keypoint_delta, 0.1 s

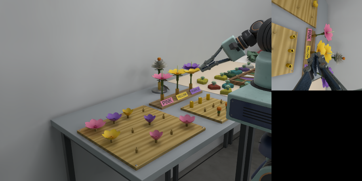R 311 300 1196, -75 60 28, -58 -80 19, 2. Base. Camera 475, -1 32 95, 100 4 0

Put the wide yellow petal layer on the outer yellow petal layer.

R512489521476475488483481483 B500500500
